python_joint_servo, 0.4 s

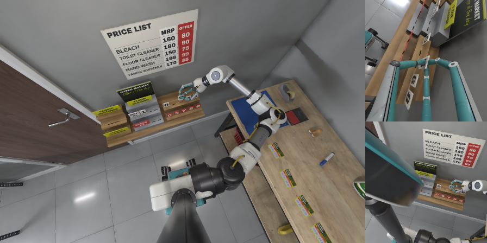R joints 74 63 -67 98 -68 66 -152, 559 -134 149, 18 65 -74, 98 -6 18, 0, tips 0 -7 197, 4 3 198, -3 3 199. Torso joints 355. Base. Camera 63 -24 955, 36 -9 -93, -24 -97 0
arm.servo_j([1.290, 1.092, -1.170, 1.711, -1.193, 1.159, -2.645])
arm.gripper.move(0.000)
arm.move_thumb(0.000, -0.007, 0.197)
arm.move_index(0.004, 0.003, 0.198)
arm.move_middle(-0.003, 0.003, 0.199)
torso.move(0.355)
base.move(0.000, 0.000, 0.000)

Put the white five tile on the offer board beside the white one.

arm.servo_j([1.395, 0.954, -1.172, 1.740, -1.259, 1.201, -2.447])
arm.gripper.move(0.050)
arm.move_thumb(0.000, 0.021, 0.184)
arm.move_index(-0.030, -0.018, 0.177)
arm.move_middle(0.032, -0.018, 0.176)
